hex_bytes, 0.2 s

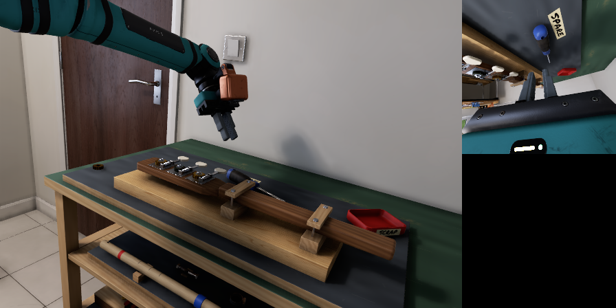R 16 188 764, 43 75 -50, 76 -1 65, 16. Camera 335, 3 30 95, 99 -11 0

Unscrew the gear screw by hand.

78063781D9DD9CDAEDDAF
